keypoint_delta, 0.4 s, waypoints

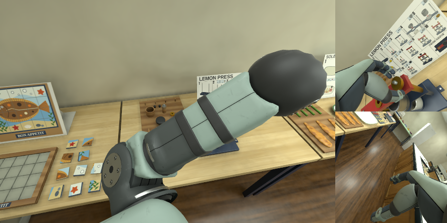R 446 371 -117, 0 100 0, 100 0 0, 81, tips 13 -8 103, 20 86 105, 5 88 106, -9 34 55. L 333 430 437, 0 100 0, 32 0 -95, 41, tips 13 -12 104, 20 -66 105, 5 -66 105, -9 -33 55. Base. Head 65 46. Camera 1553, 0 72 69, 100 0 0

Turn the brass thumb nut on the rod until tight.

R499500501500499500500499498t500500500i500502500m500500500r500500500 L502501498509500518485500482t500495500i500504500m501506500r500500500 B500500500
